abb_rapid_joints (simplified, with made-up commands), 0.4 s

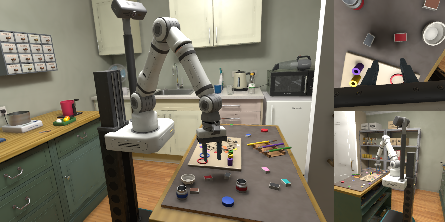R joints 28 29 120 -1 30 37, 459 -216 82, 1 -2 -100, -90 -44 0, 44. Torso joints 560. Base. Camera 586 -1019 486, -35 91 -24, 94 34 -7
MoveAbsJ [28.1,28.7,120.1,-1.1,30.1,36.7], v10, fine, tool0;
g_MoveTo 44.0;
Set_torso [559.8];
Set_base [0.0,0.0,0.0];

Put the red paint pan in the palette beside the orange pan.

MoveAbsJ [34.8,34.3,115.4,0.2,30.6,30.1], v200, fine, tool0;
g_MoveTo 45.5;
